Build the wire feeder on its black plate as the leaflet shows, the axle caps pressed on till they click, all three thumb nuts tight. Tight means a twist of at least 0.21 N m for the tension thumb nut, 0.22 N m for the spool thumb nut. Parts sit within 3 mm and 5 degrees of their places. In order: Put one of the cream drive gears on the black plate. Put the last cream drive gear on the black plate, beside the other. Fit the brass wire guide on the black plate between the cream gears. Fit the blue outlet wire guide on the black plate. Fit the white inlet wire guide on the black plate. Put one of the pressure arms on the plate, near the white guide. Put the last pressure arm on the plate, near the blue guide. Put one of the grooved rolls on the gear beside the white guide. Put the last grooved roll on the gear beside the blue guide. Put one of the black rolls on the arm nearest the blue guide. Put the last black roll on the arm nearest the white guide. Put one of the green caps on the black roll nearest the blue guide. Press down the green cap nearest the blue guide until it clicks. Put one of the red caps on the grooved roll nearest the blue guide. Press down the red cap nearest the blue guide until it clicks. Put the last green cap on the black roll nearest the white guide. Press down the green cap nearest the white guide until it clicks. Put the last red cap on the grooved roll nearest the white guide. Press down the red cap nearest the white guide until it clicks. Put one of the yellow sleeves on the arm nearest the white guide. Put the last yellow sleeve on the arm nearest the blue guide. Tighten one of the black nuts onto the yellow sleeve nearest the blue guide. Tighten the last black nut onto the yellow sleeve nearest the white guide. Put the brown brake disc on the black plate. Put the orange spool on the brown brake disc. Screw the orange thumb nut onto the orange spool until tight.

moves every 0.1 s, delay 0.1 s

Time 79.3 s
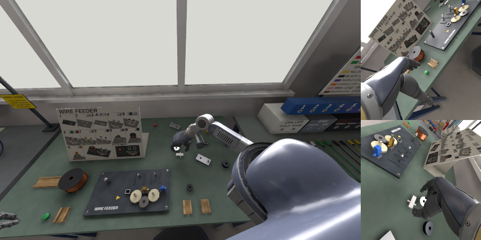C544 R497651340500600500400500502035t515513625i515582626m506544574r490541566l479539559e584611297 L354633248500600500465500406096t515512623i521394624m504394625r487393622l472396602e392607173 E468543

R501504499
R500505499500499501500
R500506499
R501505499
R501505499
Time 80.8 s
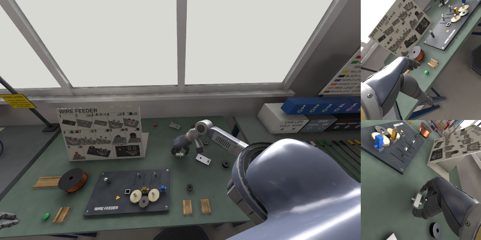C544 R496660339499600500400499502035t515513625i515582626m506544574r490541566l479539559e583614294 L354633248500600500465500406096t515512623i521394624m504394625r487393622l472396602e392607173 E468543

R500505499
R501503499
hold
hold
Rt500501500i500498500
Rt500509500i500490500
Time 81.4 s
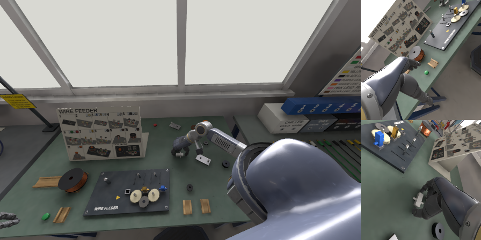C544 R496662339499600500400499502035t515513625i515582626m506544574r490541566l479539559e582615293 L354633248500600500465500406096t515512623i521394624m504394625r487393622l472396602e392607173 E468543

Rt500511500i500488500
Rt500511500i500489500
Rt500500499i500497499
Rt500506498i501492498m500500499r500500499l500500499
Rt501512497i502486496m500500497r500500497l500500497
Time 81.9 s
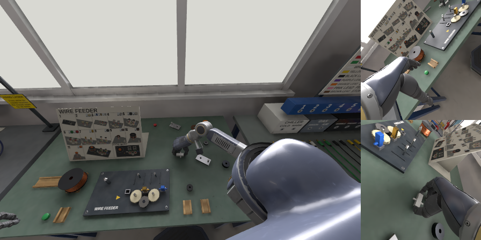C544 R496662339499600500400499502026t515518625i515574626m507544574r490541566l479539559e582615293 L354633248500600500465500406096t515512623i521394624m504394625r487393622l472396602e392607174 E468543

Rt501517497i502484497l501500497
Rm500500497r500500497
Rt501517497m500500497r500500497l501501498
Rm500500497l500500498
Rm500500497r500500497l500500498
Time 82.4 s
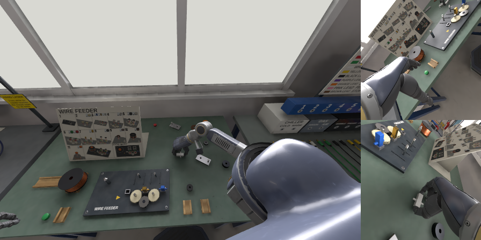C544 R496662339499600500400499502025t515519624i515572625m507544569r490540562l479540555e582615293 L354633248500600500465500406096t515512623i521394624m504394625r487393622l472396602e392607173 E468543

Rm500500497r500500497l500500498
hold
R500491500m500500497r500501497l500501498
R500478500
R501465499
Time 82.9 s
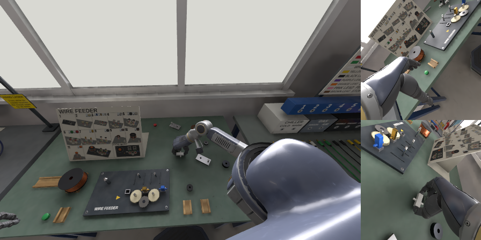C544 R496661339499600500400499502025t515519624i515572626m507544566r490541558l479540553e583615294 L354633248500600500465500406096t515512623i521394624m504394625r487393622l472396602e392607173 E468543

R502456498500499500500t502516497m500501498r499501499l500501499e506481515
R502456494500495500500
R502461489500490500500
R503474485499486500500r500501499
R504489483499484500500
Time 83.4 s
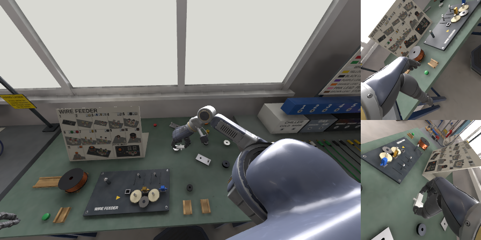C544 R497638336499600500400499491025t515519624i515572626m507545563r490542557l478541551e585606301 L354633248500600500465500406096t515512623i521394624m504394625r487393622l472396602e392607173 E468543

R504498483500483500500
R504500482500482500500
R504501482499482500500e500495505
R505501482500483499500
R505507482500484499500
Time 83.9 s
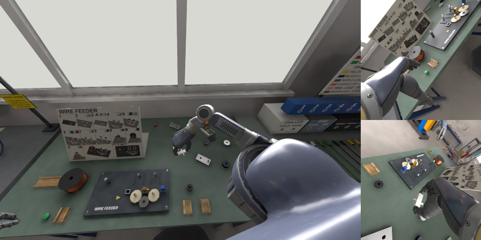C544 R499637327500600500409500459025t515519624i515572626m507545563r490543556l478541551e585604303 L354633248500600500465500406096t515512623i521394624m504394625r487393622l472396602e392607173 E468543

R504516483500484500500
R503525487500488500500
R502531493500494500500
R501533497499498500500
R501532499e497509493
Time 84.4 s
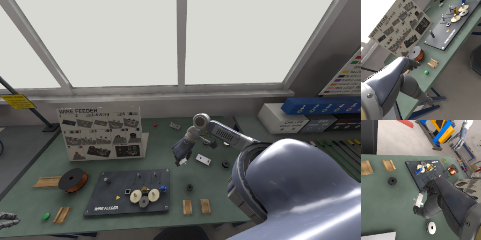C544 R500647320500600500420500440025t515519624i515572626m507545563r490543556l478541551e584607301 L354633248500600500465500406096t515512623i521394624m504394625r487393622l472396602e392607174 E468543

R501527500e498506495
R501519499
R501510499
hold
R500500499
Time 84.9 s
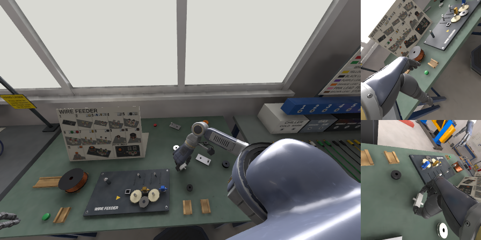C544 R500660320500600499420500440025t515519624i515572626m507545563r490543556l478541551e583611298 L354633248500600500465500406096t515512623i521394624m504394625r487393622l472396602e392607173 E468543

hold
hold
R501501500
R501504500501499500500
R501505499
R501505499
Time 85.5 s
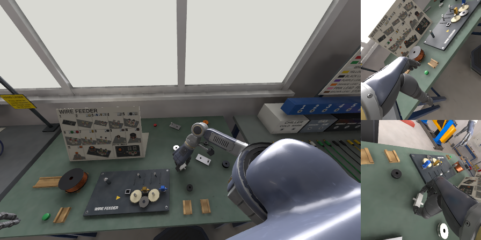C544 R500662320501600500420500439025t515519624i515572626m507545563r490543556l478541551e583612298 L354633248500600500465500406096t515512623i521394624m504394625r487393622l472396602e392607173 E468543

R501505499
R501503499500500501500
R501499500500500500500
hold
R501500500
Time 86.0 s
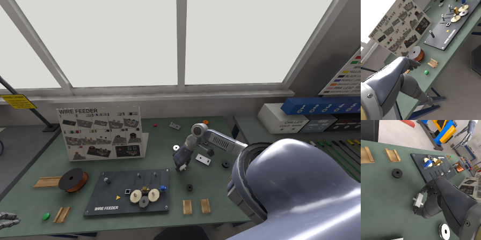C544 R500662320500600500420500439025t516519624i515572626m507545563r490543556l478541551e582612297 L354633248500600500465500406096t515512623i521394624m504394625r487393622l472396602e392607174 E468543

hold
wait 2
Rt500510498i501491498
Rt500502500i500498500
Rt500499500i500501500
Rt500498500i500503500
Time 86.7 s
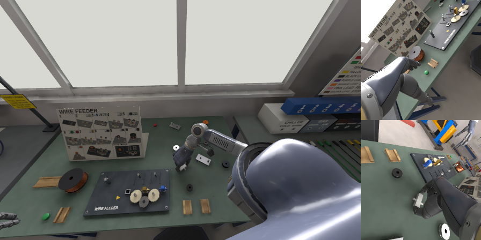C544 R500663320500600500420500440026t515518624i515573625m507545563r490543556l478541551e582612297 L354633248500600500465500406096t515512623i521394624m504394625r487393622l472396602e392607174 E468543

Rt500497500i500504500
Rt500494500i500507500m500500502r500499501l500499501
Rt500494500i500509500m500499506r500497503l501498503
Rt500497500i500509500m500498507r500498506l501498505
Ri500505500m500499507
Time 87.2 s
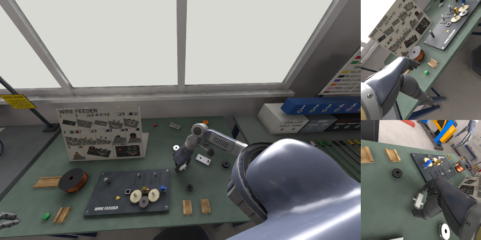C544 R500663320500600500420500439036t515512624i515580626m507544565r490541557l478540552e583612297 L354633248500600500465500406096t515512623i521394624m504394625r487393622l472396602e392607174 E468543

Ri500499500m500500505r500500503
R501496500m500501504r500500502l500500502
R501489500r500500502
R501483499r500500502l500500502
R501480499r500500502
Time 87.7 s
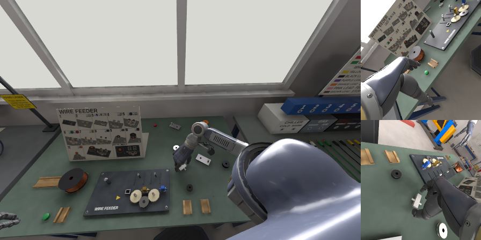C544 R500659320500600500420500440037t515511624i515583626m507544574r490540563l478539557e583612298 L354633248500600500465500406096t515512623i521394624m504394625r487393622l472396602e392607173 E468543

R500480499r500500502l500500502
R500484499
R501490499
hold
R501499500
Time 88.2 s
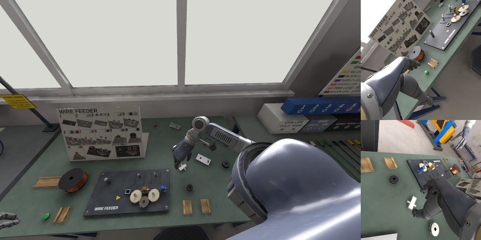C544 R500651320500600500420500439037t515511624i515583626m507544574r490540566l478539559e584609300 L354633248500600500465500406096t515512623i521394624m504394625r487393622l472396602e392607173 E468543

hold
hold
R501486499501501500500
R501474499502503500500t500504500i500496500e505490505
R500480498504508500500t500512500i500488500e508492498
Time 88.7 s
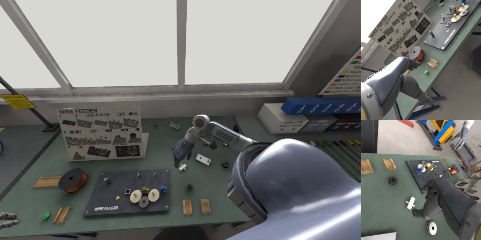C544 R500647320500600501420501440037t515511624i515582626m507544574r490540566l478539559e584608300 L354633248500600500465500406096t515512623i521394624m504394625r487393622l472396602e392607173 E468543

R500490498507513500500i500488500
R500497497508516499500t500503500i500497500
R500500497508517499500t500508499i501492499m500500498r500500499l501500499
R500500498508516499500t500499500i500498500m500499500r500500501l501500500
R500501498509516499500t500504499i500492498r500500499
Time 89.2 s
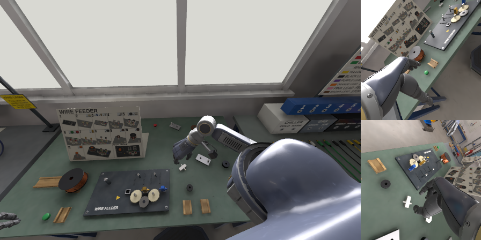C544 R500643320504599514407509465019t515523624i516570625m507544573r490540565l479539559e588608295 L354633248500600500465500406096t515512623i521394624m504394625r487393622l472396602e392607174 E468543

R500502498509516499500t499500500i499501500r500500501
R500501498508516499500t500501500
R499500498508516499500
R499501498509515499500
R499501498509515499500i500501500
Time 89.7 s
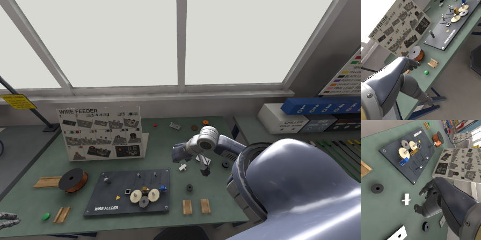C544 R499644320513595527401514497017t515524624i515569625m507543574r490540566l479539559e589612287 L354633248500600500465500406096t515512623i521394624m504394625r487393622l472396602e392607174 E468543

R500501498508516499500
R500501498508516499500
R499501498509516499500
R499501499509516498500e488509508
R500500499509516499500e487506512
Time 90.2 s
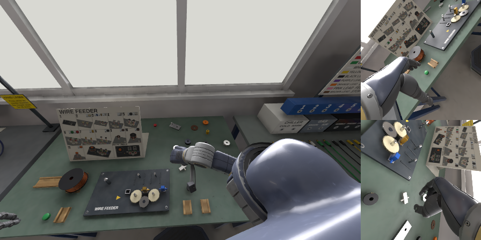C544 R499645319525590536406514530018t515524624i515570625m507543574r490540566l479539559e584619283 L354633248500600500465500406096t515512623i521394624m504394625r487393622l472396602e392607174 E468543

R500500499509516499500
R499501499509516499500
R499502499509516499500
R500501499509516499500
R500501499508516498500
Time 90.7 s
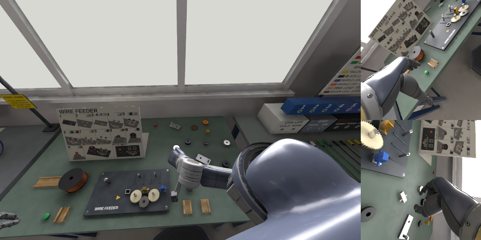C544 R499645319538583541420508559018t515524624i515570625m507543574r490540566l479539559e574626286 L354633248500600500465500406096t515512623i521394624m504394625r487393622l472396602e392607174 E468543

R499503500508516498500
R499507500508515499500
R500511499507512499500
R501514499504507499500
R501515500502503500500
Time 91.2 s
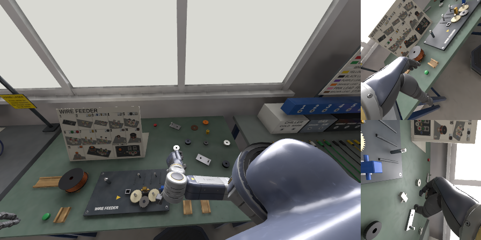C544 R499648319551576540438500579018t515524624i515570625m507543574r490540566l479539559e563633283 L354633248500600500465500406096t515512623i521394624m504394625r487393622l472396602e393607174 E468543

R502510500
R502503500
hold
hold
R501508500499500500500
R501517500
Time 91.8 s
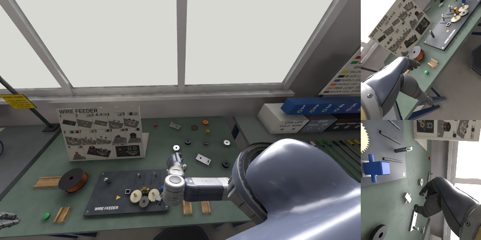C544 R499652319552576540440499580018t515524624i515570625m507543574r490540566l479539559e563632284 L354633248500600500465500406096t515512623i521394624m504394625r487393622l472396602e392607174 E468543

R501520500
R501518500e504498499
R501515500
R501511499
hold
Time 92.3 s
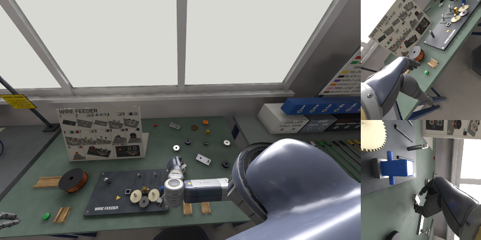C544 R498662319552576539440500580018t515524624i515570625m507543574r490540566l479539559e565631284 L354633248500600500465500406096t515512623i521394624m504394625r487393622l472396602e392607174 E468543

R501501500499500500500
Rt500503500i500496500
Rt500504500
Ri500495500
Rt500503500i500495500
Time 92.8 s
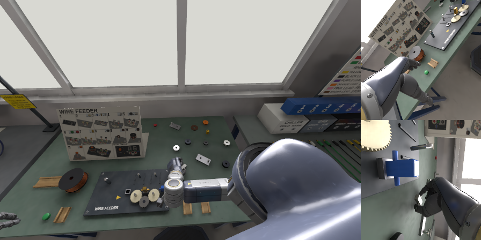C544 R498663319552576539440501580015t515526624i515568625m507543574r490540566l479539559e565631285 L354633248500600500465500406096t515512623i521394624m504394625r487393622l472396602e392607174 E468543

Rt500503500i501495500
Rt500503500i501495500
Rt500499500i500498499
Rt500505499i501493498r500500499
Rt501511497i502487496m500500497r500500497l500500498
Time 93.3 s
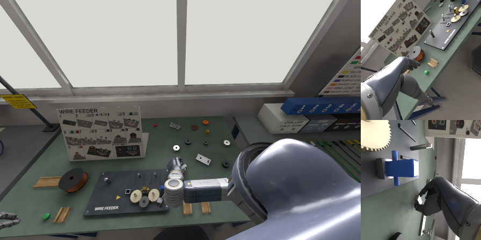C544 R498663319552576539440501580010t515528624i515564626m507543574r490540566l479539559e565631285 L354633248500600500465500406096t515512623i521394624m504394625r487393622l472396602e392607174 E468543

Rt501511497i502489497
Rt501507498i501493498m500500497r500500497l501500497
Rm500500497r500500497
Rm500500497r500500497l501501497
Rm500500497r500500497
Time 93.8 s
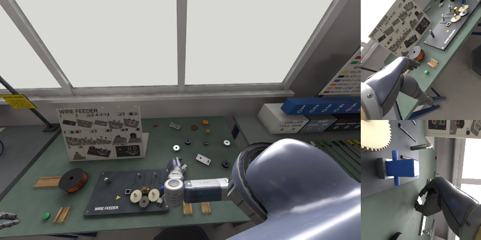C544 R498663319552576539440501580011t515528624i515564625m507543570r490540562l479539556e565631285 L354633248500600500465500406096t515512623i521394624m504394625r487393622l472396602e392607174 E468543

Rm500500497r500500497l500500498
R501498500m500500497r500501498l500500498
R501486500
R501472499m500501498r500501499l500501499
R501459499500500501500
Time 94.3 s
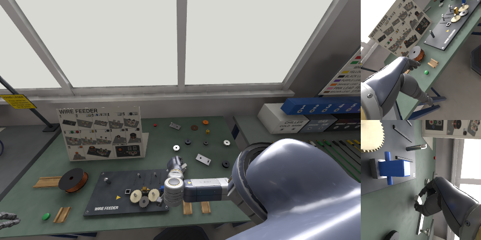C544 R498659319552576538440501580011t515528624i515563625m507543565r490541559l479540553e565631284 L354633248500600500465500406096t515512623i521394624m504394625r487393622l472396602e392607174 E468543

R501451500499499502500r499501499l500501499e482512485
R502455501494497504500t500508498i501492498
R504465502489496506500t500510498i501490498r500501499l500501499
R504480502487495508500t501511497i502489497m500501499r500501499
R503493502486494509500t501513497i502487496
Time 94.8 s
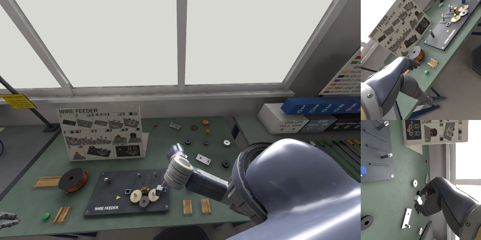C544 R499637319544584531436506576011t515528624i515563626m507544564r490542557l478541552e555637276 L354633248500600500465500406096t515512623i521394624m504394625r487393622l472396602e392607174 E468543

R504498502486494510500t501514496i502486495r500501499l500500499
R504499502486494510500t501516496i502484495m500500499r500501499
R503500502488495508500e482504490
R502500501489496507500
R503500502489496507500
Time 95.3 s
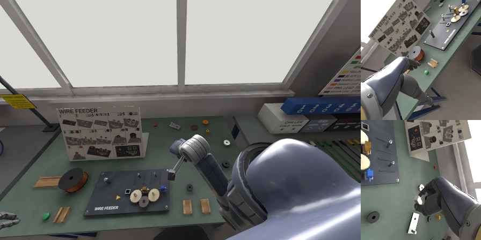C544 R499637319527595513427512567012t515528624i515563626m507545563r490543556l478542551e547640267 L354633248500600500465500406096t515512623i521394624m504394625r487393622l472396602e392607174 E468543

R504500503488495508500t501511497i502489496
R504500503486495509500t500507498i501493498
R504500502485495510500m499500501
R503500502485494510500l501500501
R503500503485494510500t501508498i501492498r500500501
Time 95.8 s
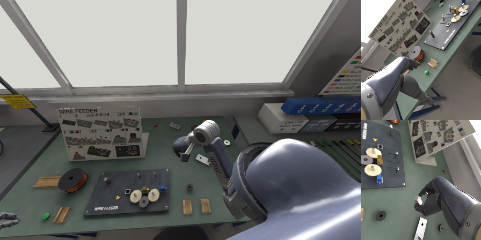C544 R500637320510599488418515555012t515527624i515563626m506545563r490543556l478541551e551638275 L354633248500600500465500406096t515512623i521394624m504394625r487393622l472396602e392607174 E468543

R503500503485494510500t501507498i501493498e510494511
R503500502486494510500e513493510
R503501502486494510500e517492511
R503501502485494510500m500500501e520490512
R503501502485494509500e520488512
